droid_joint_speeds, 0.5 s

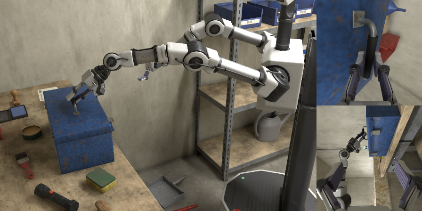R joints 119 -21 68 121 -70 -43, 716 146 148, 29 96 0, 0 0 -100, 96. L joints 123 24 39 -35 -33 126, 819 600 196, 66 43 -61, 42 46 78, 17. Torso joints 569. Camera 100 1670 816, 29 -84 -47, -95 -31 -3

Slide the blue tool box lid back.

[0.00, 0.00, 0.01, 0.00, 0.00, 0.00, 0.00, 0.14, 0.00, 0.20, -0.17, 0.03, 0.14, 0.41, 0.000]
